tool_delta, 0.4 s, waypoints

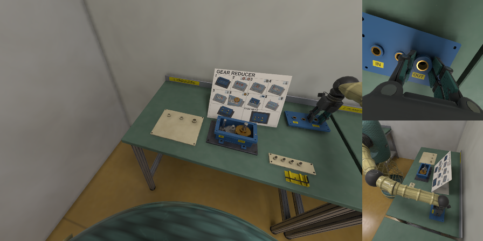R 804 627 619, 2 100 -1, 96 -2 -29, 41. Base. Camera 666, 0 72 70, 100 0 0

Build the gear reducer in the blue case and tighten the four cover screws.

R498502349502500501490 B500500500
